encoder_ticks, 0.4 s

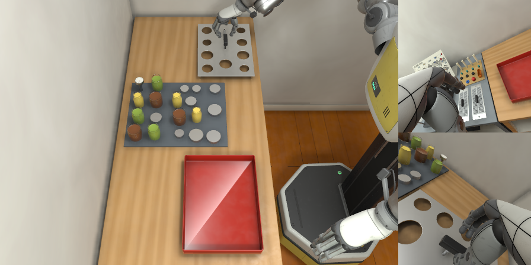R joints 23 93 -55 103 56 -26 46, 563 -590 113, 0 0 -100, 100 -4 0, 38, tips 14 24 134, 25 78 135, 7 78 135, -10 43 72. L joints 66 131 -65 133 -91 52 -133, 384 448 363, 0 0 -100, -95 -30 0, 104, tips 9 10 133, 25 -112 135, 6 -113 135, -11 -113 131. Torso joints 790. Base. Camera 738 714 1268, -2 -55 -83, -100 4 0
2315,3101,1427,3225,2680,1753,2566,38,14,24,134,25,78,135,7,78,135,-10,43,72,2802,3541,1306,3556,1012,2635,532,104,9,10,133,25,-112,135,6,-113,135,-11,-113,131,790,0,0,2048

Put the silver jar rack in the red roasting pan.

2305,3090,1428,3216,2665,1759,2572,32,15,29,133,25,75,135,7,75,135,-10,43,72,2803,3541,1306,3556,1013,2636,532,104,9,10,133,25,-112,135,6,-113,135,-11,-113,131,790,0,0,2048
